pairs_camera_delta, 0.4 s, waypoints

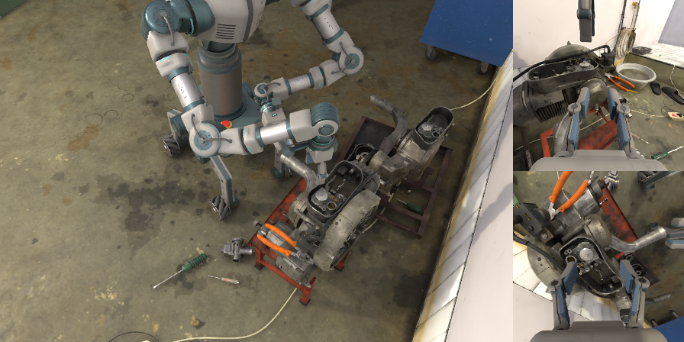R 173 -2 1173, 1 59 81, -29 -78 56, 70. L 93 -82 1312, 31 86 -40, -95 26 -18, 30. Base. Camera 1575, 0 -58 -81

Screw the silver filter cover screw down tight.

R: position x=-4 y=-6 z=-2 rotation rx=+0.4 ry=-0.3 rz=+0.2 | L: position x=+0 y=+0 z=+0 rotation rx=+0.1 ry=+0.0 rz=+0.0 | base forward=+0 left=+0 turn_left=+0.0
